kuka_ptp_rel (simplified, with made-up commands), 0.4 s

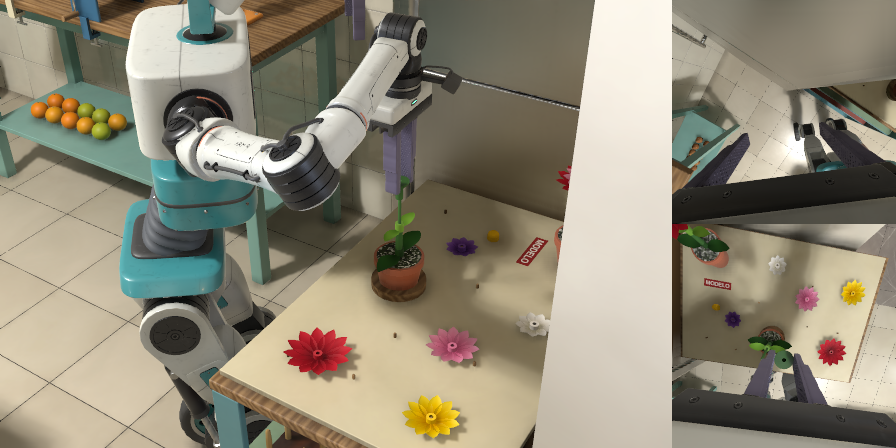R joints 119 60 -92 113 -67 106 -85, 377 -273 1096, 0 0 -100, -64 -77 0, 33. L joints 146 55 -117 105 124 -103 46, 378 287 1155, 0 0 -100, 0 -100 0, 128. Torso joints 359. Base. Camera 145 -1532 1890, 8 82 -57, 99 -12 -3

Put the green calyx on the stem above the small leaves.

R: PTP_REL {A1 -0.36, A2 -3.97, A3 0.67, A4 -1.19, A5 0.76, A6 -0.76, A7 2.80}
R: GRIP(28.7)
L: PTP_REL {A1 0.00, A2 0.05, A3 -0.01, A4 0.02, A5 -0.02, A6 0.00, A7 -0.02}
